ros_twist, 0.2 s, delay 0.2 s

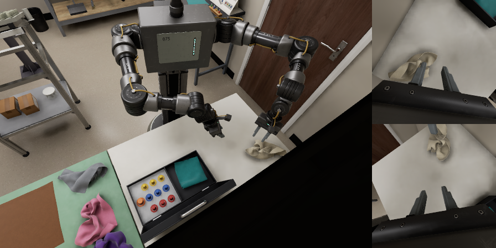R 513 153 1000, 4 54 -84, 100 -8 0, 38. L 575 337 1003, 17 -20 -97, -76 -65 0, 39. Base. Camera 961 -159 1835, -53 14 -84, 20 98 5

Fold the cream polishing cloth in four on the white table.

right_twist: {linear: {x: -0.001, y: 0.022, z: -0.001}, angular: {x: 0.03, y: -0.01, z: -0.03}}
right_gripper: {position: 0.038}
left_twist: {linear: {x: 0.001, y: 0.021, z: 0.001}, angular: {x: 0.03, y: 0.00, z: 0.06}}
left_gripper: {position: 0.039}
cmd_vel: {linear: {x: 0.000, y: 0.000}, angular: {z: 0.00}}
